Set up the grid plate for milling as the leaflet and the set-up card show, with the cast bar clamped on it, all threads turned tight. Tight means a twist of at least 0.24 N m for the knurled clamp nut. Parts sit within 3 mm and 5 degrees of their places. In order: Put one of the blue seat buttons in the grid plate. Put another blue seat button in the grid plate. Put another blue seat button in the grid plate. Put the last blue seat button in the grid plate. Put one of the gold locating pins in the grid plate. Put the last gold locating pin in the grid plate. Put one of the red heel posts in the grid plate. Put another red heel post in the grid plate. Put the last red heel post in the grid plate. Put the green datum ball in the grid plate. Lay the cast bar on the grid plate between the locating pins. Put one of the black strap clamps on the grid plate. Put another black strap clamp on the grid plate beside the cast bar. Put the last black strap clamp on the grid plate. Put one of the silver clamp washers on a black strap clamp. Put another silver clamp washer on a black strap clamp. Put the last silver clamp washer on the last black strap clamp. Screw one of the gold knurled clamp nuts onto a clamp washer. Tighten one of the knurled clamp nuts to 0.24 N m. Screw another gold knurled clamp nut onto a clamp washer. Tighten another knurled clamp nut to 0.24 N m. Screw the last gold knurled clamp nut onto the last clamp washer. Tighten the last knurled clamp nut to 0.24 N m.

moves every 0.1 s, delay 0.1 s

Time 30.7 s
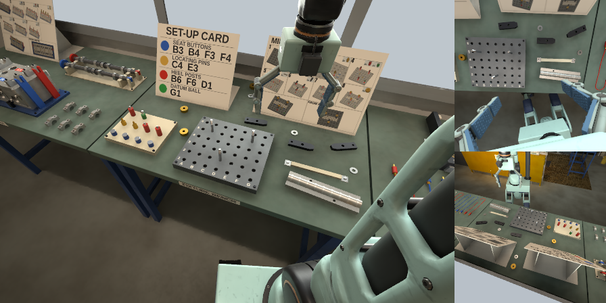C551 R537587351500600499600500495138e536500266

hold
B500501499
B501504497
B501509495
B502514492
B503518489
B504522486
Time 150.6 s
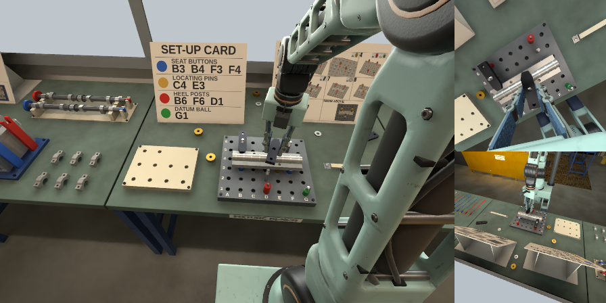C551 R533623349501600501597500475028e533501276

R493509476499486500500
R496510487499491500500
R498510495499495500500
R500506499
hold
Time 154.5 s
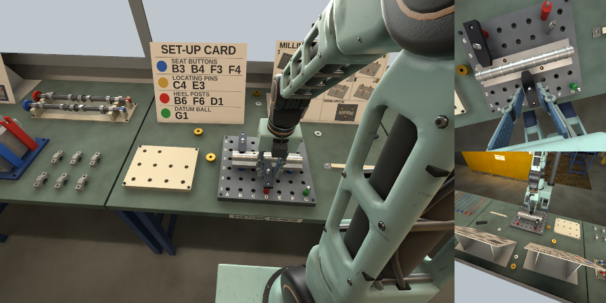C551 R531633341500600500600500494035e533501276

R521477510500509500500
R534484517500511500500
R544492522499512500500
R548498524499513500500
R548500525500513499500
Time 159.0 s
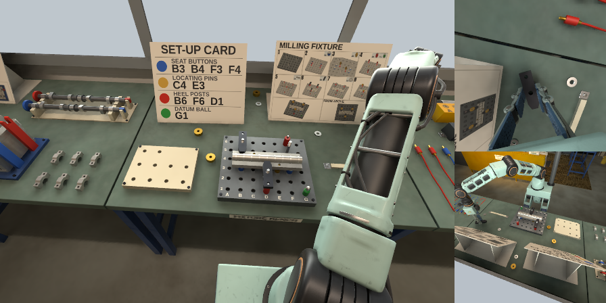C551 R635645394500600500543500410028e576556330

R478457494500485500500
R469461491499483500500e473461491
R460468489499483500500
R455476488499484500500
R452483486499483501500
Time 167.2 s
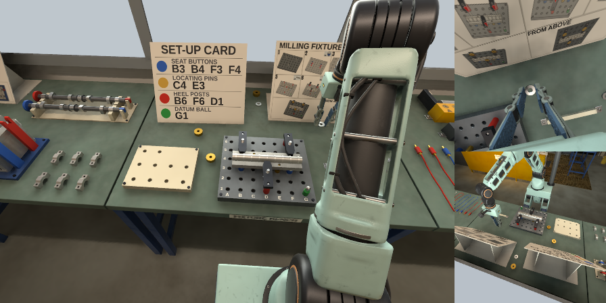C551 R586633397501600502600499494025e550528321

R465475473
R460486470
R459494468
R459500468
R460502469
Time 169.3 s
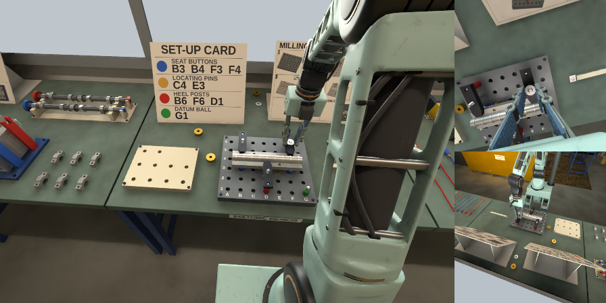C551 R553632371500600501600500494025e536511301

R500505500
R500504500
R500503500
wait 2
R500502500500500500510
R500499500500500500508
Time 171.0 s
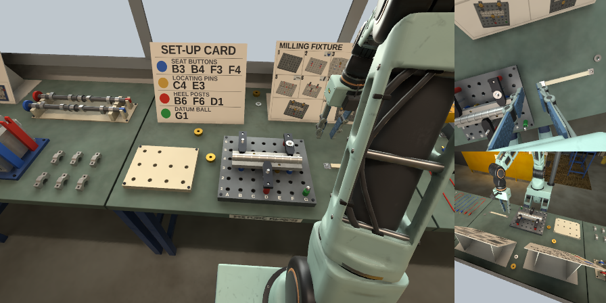C551 R585623370500600500600500494033e547513303

R556500498
R556500498
R556501498
R556503499
R555508499
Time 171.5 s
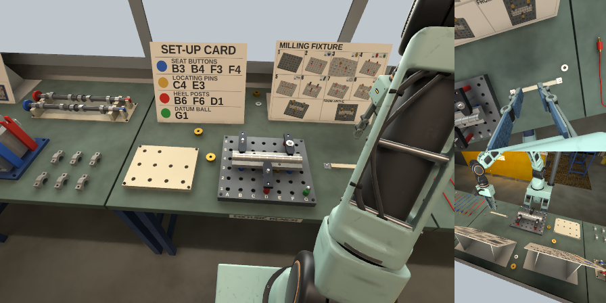C551 R615623369500600500600500494038e562521310

R555513498
R550522498
R543531499
R529535500
R516534500
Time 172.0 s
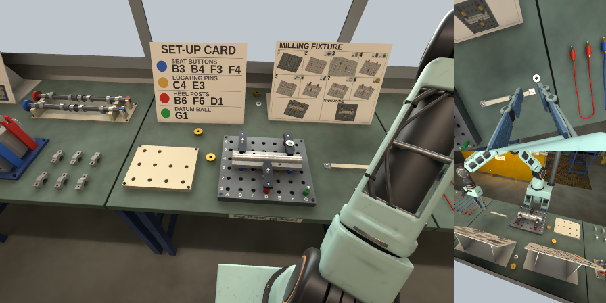C551 R641635369499600499600501494038e579537316

R506526500
R502517501
R500509500
hold
hold
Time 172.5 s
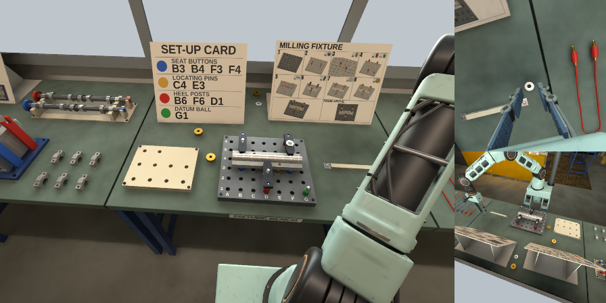C551 R644645369500600500600500494038e581540318

hold
R499507500
R498514501
R498516501
R499513500500500500495
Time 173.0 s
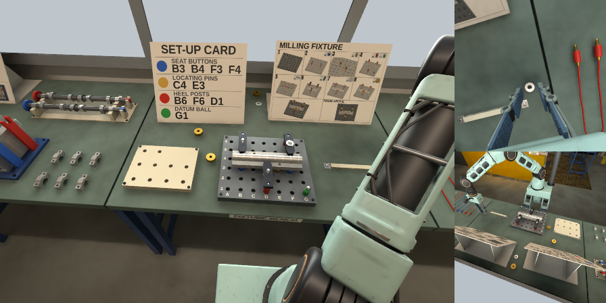C551 R643649369500600500600500494038e582542319

R500509499
R501504500
hold
hold
R500501500500500500487
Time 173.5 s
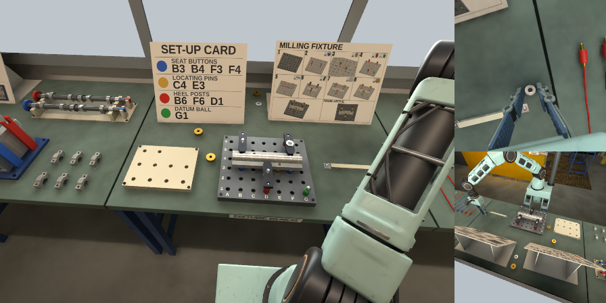C551 R644652369500600500600500494033e582543319

hold
hold
hold
R500499500
R500492500500500500492
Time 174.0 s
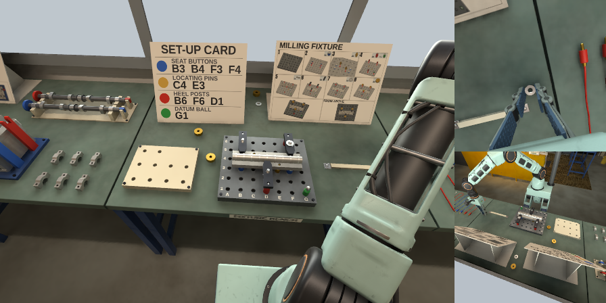C551 R643652369500600500600500494025e582543319

R498483500
R493469499
R486459497
R476457494e475470490
R465462492
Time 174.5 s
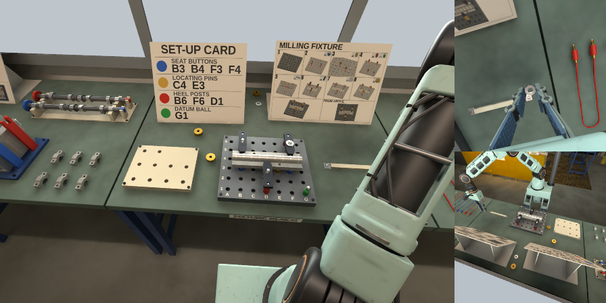C551 R637635368500600501600500494025e575532315

R457470491
R451476489
R447485488
R446491488
R445495488
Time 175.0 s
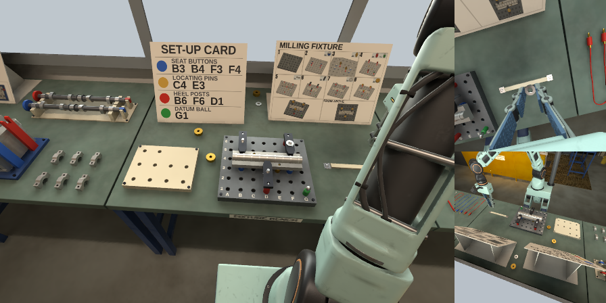C551 R611624361501600500600499494025e557515303

R445497487
R446499488
R445499488
R445500488
R446500487
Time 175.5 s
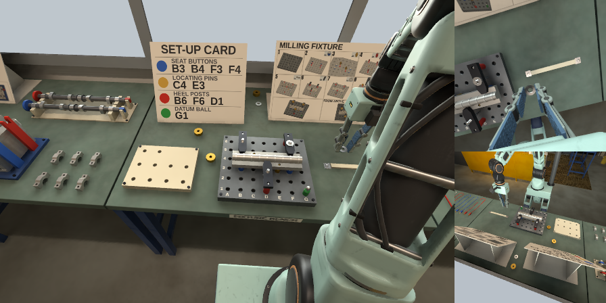C551 R582623355501600500600499494025e544506290

R445500487
R444500488
R446500488
R445500488
R446500487
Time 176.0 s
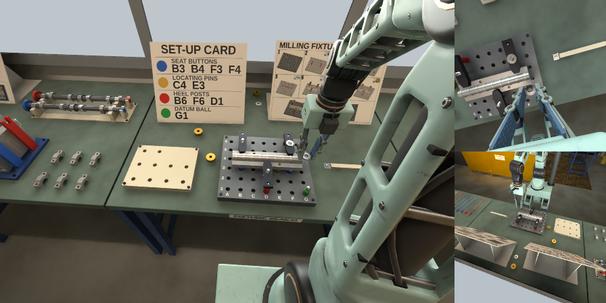C551 R552623347501600500600499494025e537502277

R448501488
R455505490500500502500
R465509492
R479512495
R491512498
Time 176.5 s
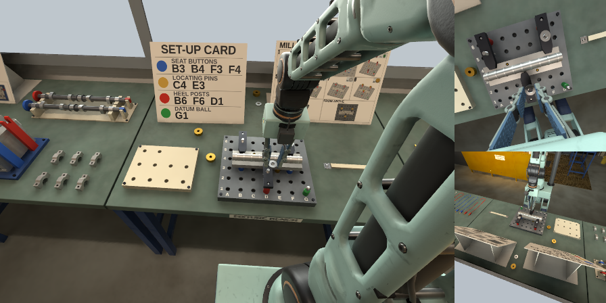C551 R532626342500600500600500494025e534501274

R498507500
hold
R500500500
hold
R500501500
R500502500
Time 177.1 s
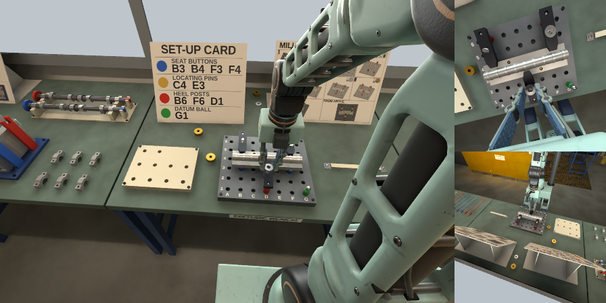C551 R531628342500600500600500494025e534501275

R501504499
R501505499
R500505499
R500505500
R500505500
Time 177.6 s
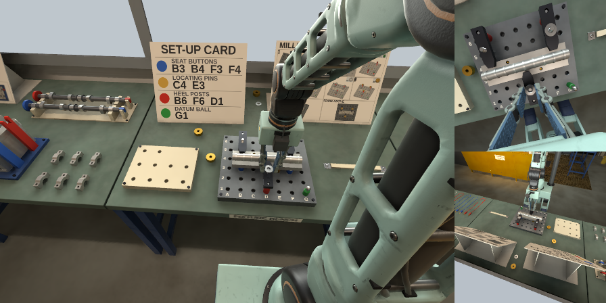C551 R531630342500600500600500494025e533501277

R500506500
R500506500
R500505500
R500504500
R500503500
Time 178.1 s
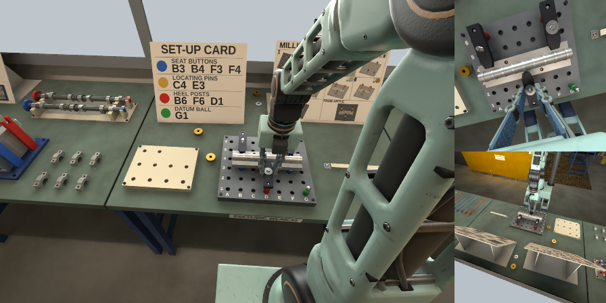C551 R531633342500600500600500494025e533502279

hold
R500500500
hold
hold
hold
hold
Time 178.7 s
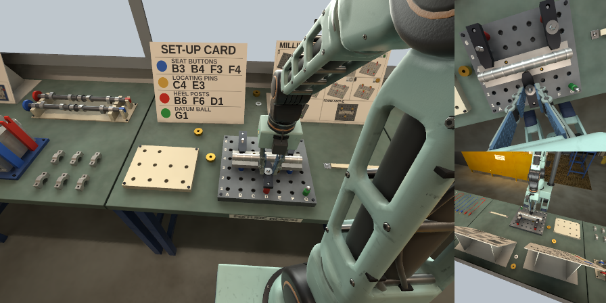C551 R531633342500600500600500494025e533502279

hold
R500500500500500500510
R500500500500500500508
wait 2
R500497501
R500490501500498500500
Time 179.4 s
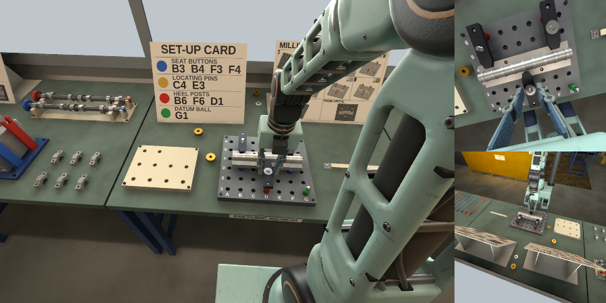C551 R531633342500600500600500494033e533502278

R500482503500494500500
R501475507500490500500
R502476517499486499467
R502485527499484499500
R502494532500485500500
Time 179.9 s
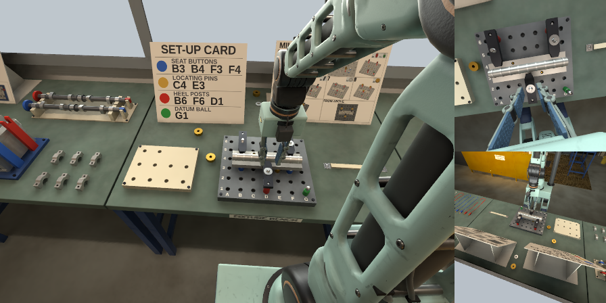C551 R532622347500600500599500511028e534502278

R503501530500487500500
R503504522500489500500
R501507514500492500500
R501505507501496500500
R500503502
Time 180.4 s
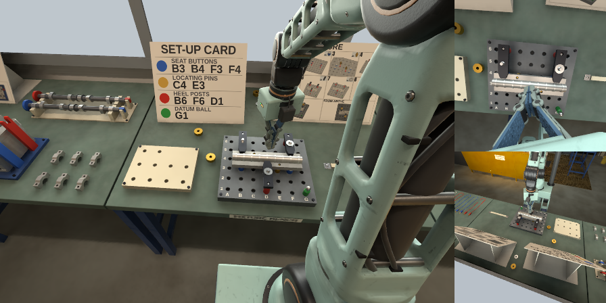C551 R533624359500600499595500531000e533505287

hold
hold
hold
R500499500
R500494500e500494500
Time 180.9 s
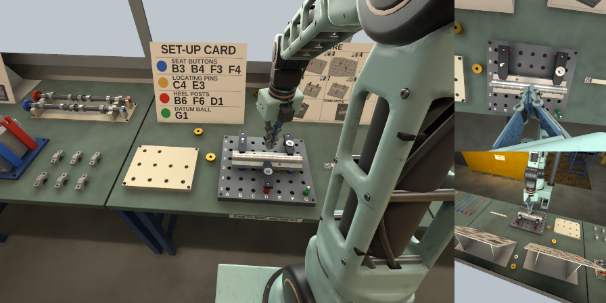C551 R533624359500600500595500531000e533504287

R500488500e500487500
R500482500e500481500
R500478500e500479499
R500474500e500478497
R500476500e500479498
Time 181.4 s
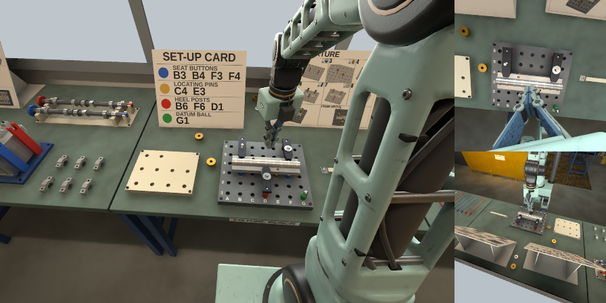C551 R533623359500600500595500531000e533504286

R500479500e500480500
R501480500e500479501
R501480500e500479501
R500479500e500479501
R500479500e500479500
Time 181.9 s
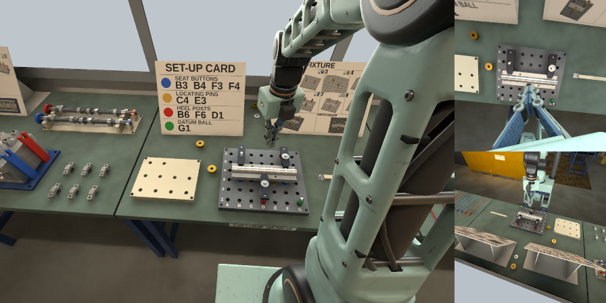C551 R533623359500600500595500531000e533504286

R500480500e500480500
R500481500e500480501
R500479500e500479500
R500479500e500479500
R500480500e500480500
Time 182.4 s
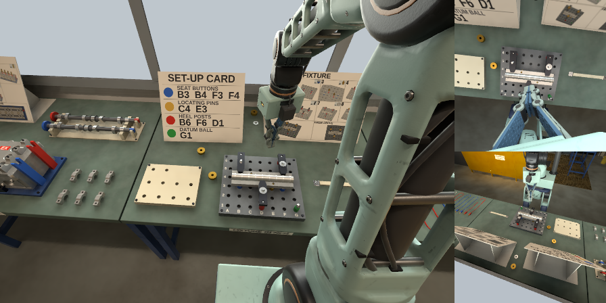C551 R533622359500600500595500531000e533504286

R500481500e500480501
R500484500e499480503
R500490500e499485504
hold
hold
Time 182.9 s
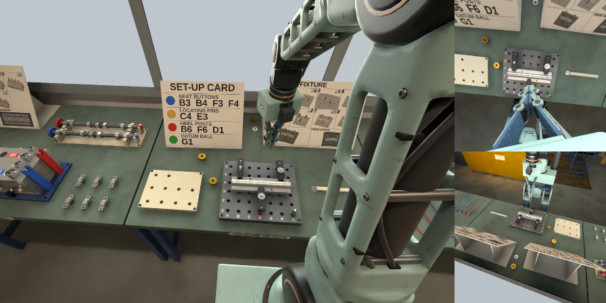C551 R533625359500600500595500531000e533505287

hold
hold
hold
B502500500
B511500500
B526500499
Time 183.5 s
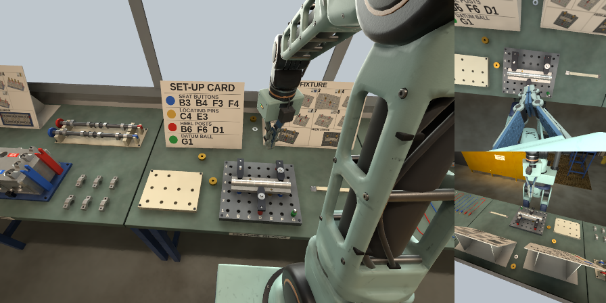C551 R533624360500600500595500531000e533504288

B542500499
B551500499
B554500499
B550499498
B539499499
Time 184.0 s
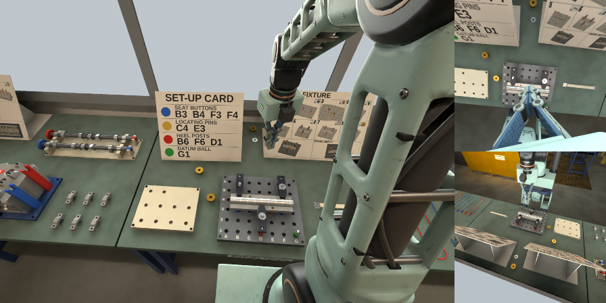C551 R533624359500600500595500531000e533504289

B524500499
B508500500
hold
hold
hold
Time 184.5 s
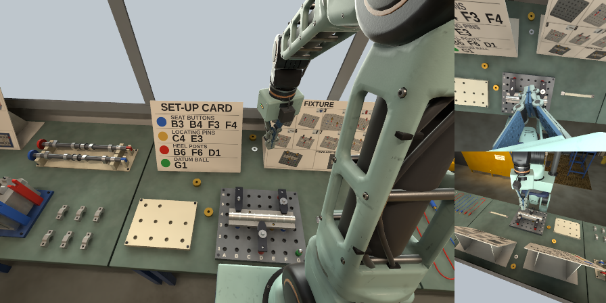C551 R533624359500600500595500531000e533504287

hold
hold
R500495503500497500500
R501490507500494500500
R501489518500490500500
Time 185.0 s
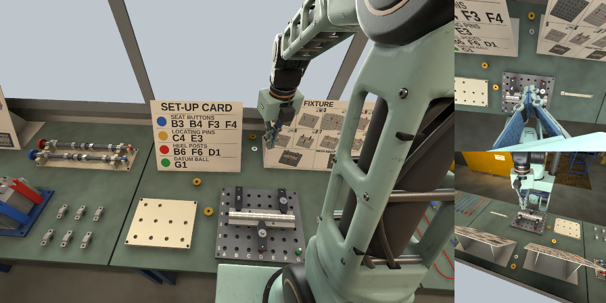C551 R533623360500600500594500534000e533504287

R502492529500486500500
R502496538500482500500
R502498541500481500500
R503500540500482500500
R503501541501481500500
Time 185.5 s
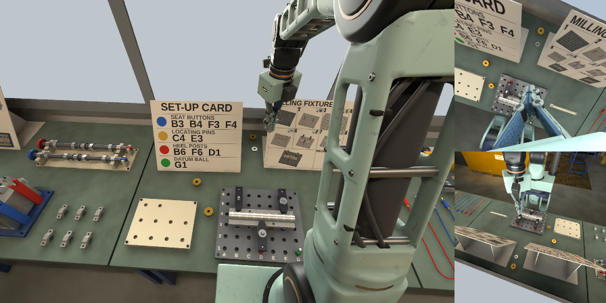C551 R534620378500600499580501560000e534511301

R503504541501481500500
R502508540501481500500
R502515537501481500500
R502521534501482500500
R502528528501482500500
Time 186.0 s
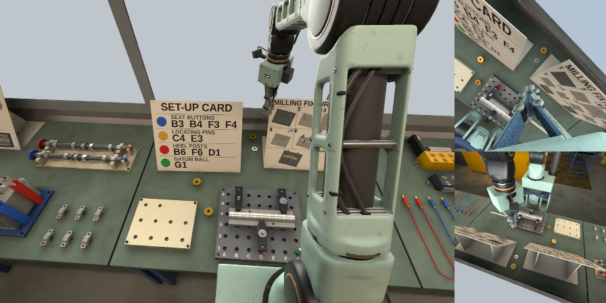C551 R535625399500600499554501584000e536524319

R501533522501481500500
R501537517501481500500
R500539512502481500500
R501539507502482500500
R501539504501483500500
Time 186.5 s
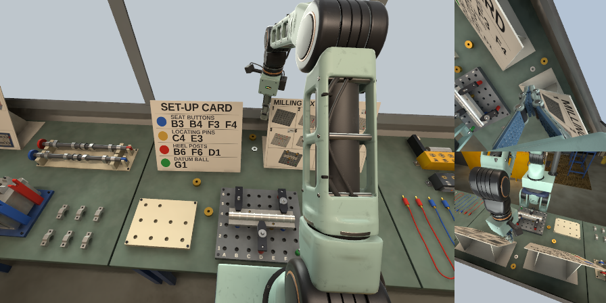C551 R535643409500600499522501598000e539537330

R501537502501487500500
R499532501501492500500
R499523500
R500516500
R500508500
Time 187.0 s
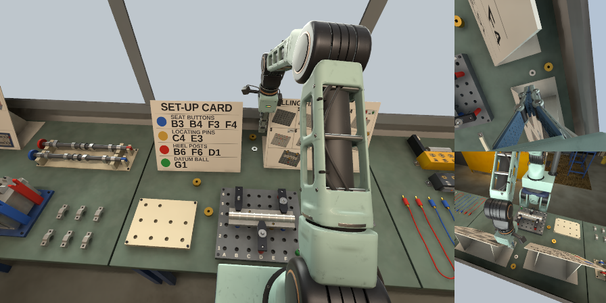C551 R535660410500600500505500600000e540544335

hold
R500500500
hold
R501500500
R504500499499500500500
R507500499
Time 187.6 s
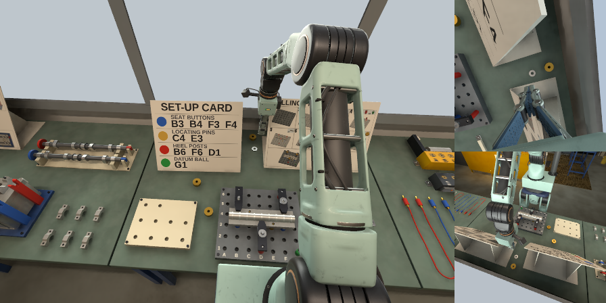C551 R536661409500600500505500600000e541544335

R509500499
R509500499
R508500500
R509500500
R510500500
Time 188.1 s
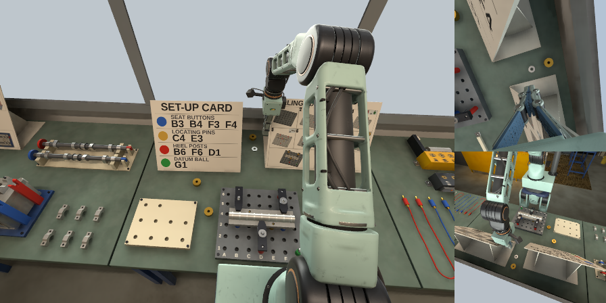C551 R541661409500600500505500600000e543545335

R510500499
R509500499
R507500499
R502500500
R497500501
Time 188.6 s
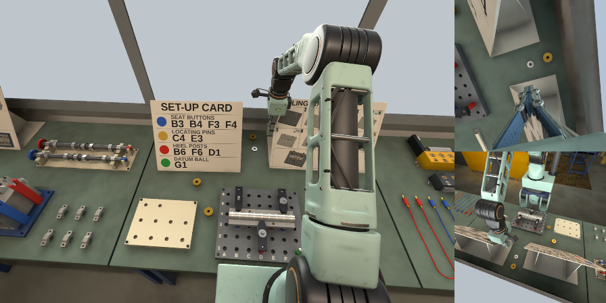C551 R544661409500600500505500600000e545544335

R494500501
R495500500
R497500500
hold
hold
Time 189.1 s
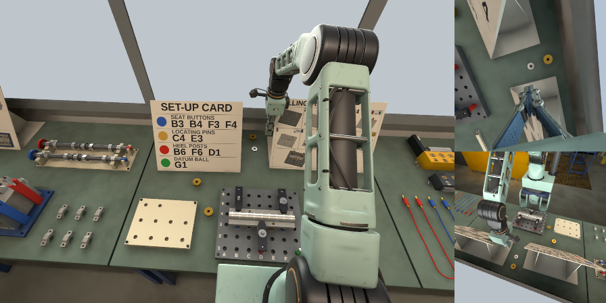C551 R542661409500600500505500600000e544545335

hold
R500494500
R500487500
R499480500500501500500
R496479501500503499500
R487485505500506499500
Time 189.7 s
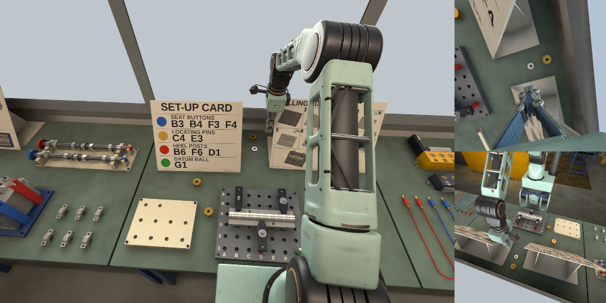C551 R542655409500600500506500600000e543541333

R479495508500508500500
R480510508500510500500
R484522507500512500533
R489534504500514500500
R493541503500516500500
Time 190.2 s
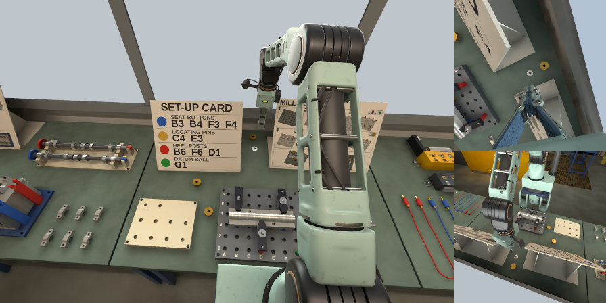C551 R533659413501600500524500597005e537547337

R495544502500516500500
R498543502501516499500
R499536501501514499500
R499528500501510500500
R500521500501507500500e495512504
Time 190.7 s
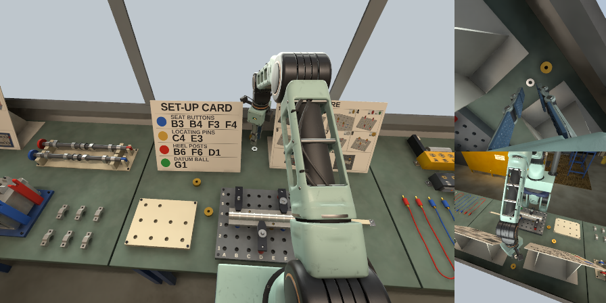C551 R532680413502600499550500586033e534560342

R500514500500504500500e495509502
hold
hold
R500500500
hold
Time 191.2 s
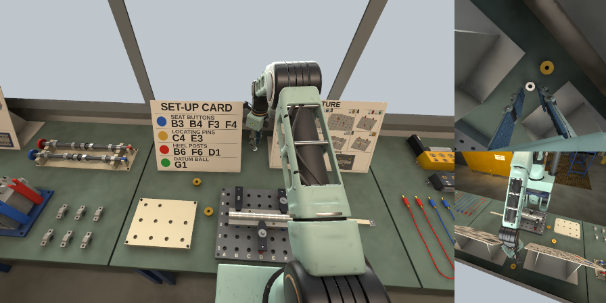C551 R531685413501600499555500584033e532563343

R500502500
R500507500
R500513500501500501500
R500516500
R501513500
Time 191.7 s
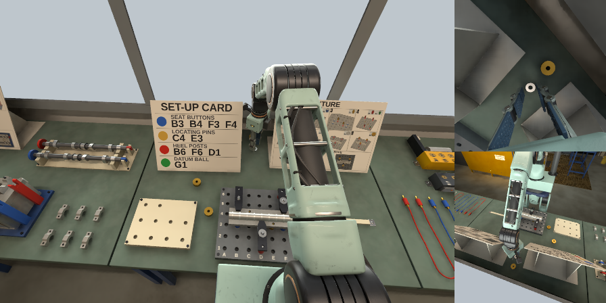C551 R532689413501600500555500584033e533566344

R500509500
R500504500
hold
R500502500500500500487
hold
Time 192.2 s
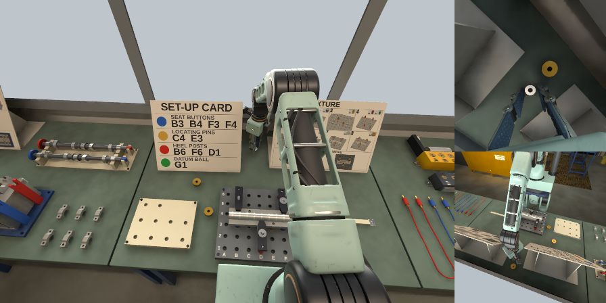C551 R532692413500600500555500584033e533567345

hold
hold
hold
R500501500500500499491
R500500500
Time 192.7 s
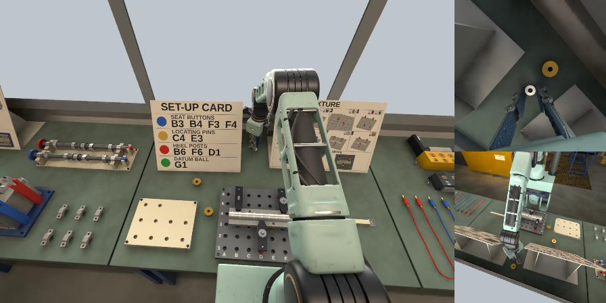C551 R531692413500600500555500584025e533567345

R500494500500501500500
R500485500500503500500
R500470498500507500500
R499459495500511500500
R497452491500513500500
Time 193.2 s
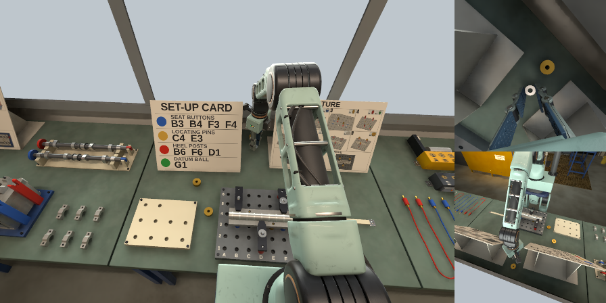C551 R531683413501600500561499579025e532558341

R496451486499513500500
R494452479499514500500
R492456472499514501500
R490462465499514501500
R488469459498514500500
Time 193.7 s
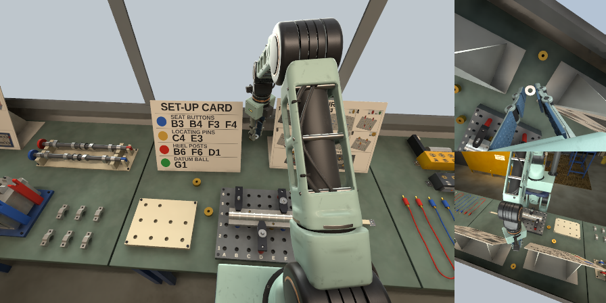C551 R529658402500600501579499561025e529534328

R486478454498514500500
R485486452499514500500
R485493449499514500500
R485497448499514500500
R485500450499514500500
